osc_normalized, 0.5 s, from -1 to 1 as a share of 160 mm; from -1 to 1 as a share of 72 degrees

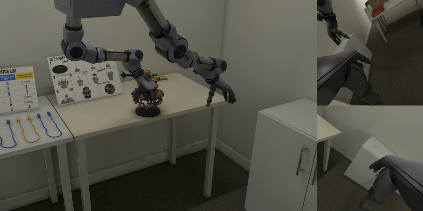R 601 18 989, 0 0 -100, 100 0 0, 96, tips 15 -12 123, 26 105 124, 5 106 125, -16 106 122, -40 102 103. L 347 261 944, 0 0 -100, -51 86 0, 71, tips 15 12 123, 26 -105 125, 5 -43 75, -11 -40 66, -27 -38 59. Base. Camera -351 -1098 1608, 45 80 -41, 87 -49 1

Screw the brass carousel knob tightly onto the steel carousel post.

[0.000, 0.000, 0.000, 0.000, 0.000, 0.000, -1.00, 0.000, 0.000, 0.000, 0.000, 0.000, 0.000, 0.000, 0.000, 0.000, 0.000, 0.000, 0.000, 0.000, 0.000, 0.000, -0.002, 0.000, 0.000, 0.000, 0.000, 0.000, -0.47, 0.000, 0.000, 0.000, 0.000, 0.000, 0.000, 0.000, 0.000, 0.000, 0.000, 0.000, 0.000, 0.000, 0.000, 0.000, 0.561, -0.188, -0.001]
